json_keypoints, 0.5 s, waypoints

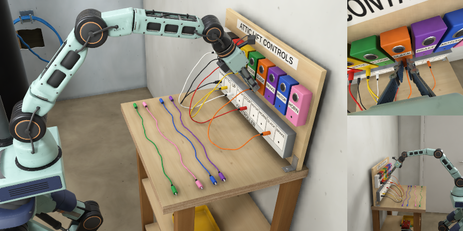R 774 -70 216, 61 0 -79, 0 -100 0, 13. Base. Camera 160 -1032 823, 27 79 -55, 95 -32 0
{"arm": {"points": [700.5, -70.6, 311.2, 774.0, -53.6, 216.5, 774.2, -86.5, 216.4]}, "base": [0.0, 0.0, 0.000]}

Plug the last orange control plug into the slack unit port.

{"arm": {"points": [712.3, -71.2, 308.3, 788.7, -60.5, 215.9, 788.8, -80.5, 215.8]}, "base": [-0.1, 0.0, 0.000]}
